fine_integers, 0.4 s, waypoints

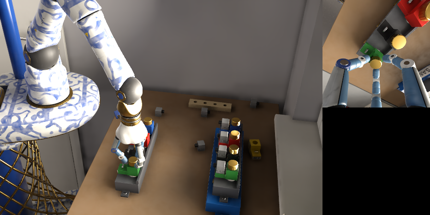R 331 -304 920, 1 0 -100, 99 -11 0, 34, tips 0 -25 146, 22 13 146, -22 12 146. Base. Camera 301 -1218 1758, 10 81 -58, 99 -13 0
33061,-30427,92036,23405,20914,67,3447,0,-2547,14625,2170,1279,14616,-2182,1229,14620,0,0,0

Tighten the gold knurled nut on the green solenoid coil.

33012,-30509,91984,12307,28897,91,3474,0,-2604,14640,2249,1287,14668,-2201,1238,14622,-6,6,0
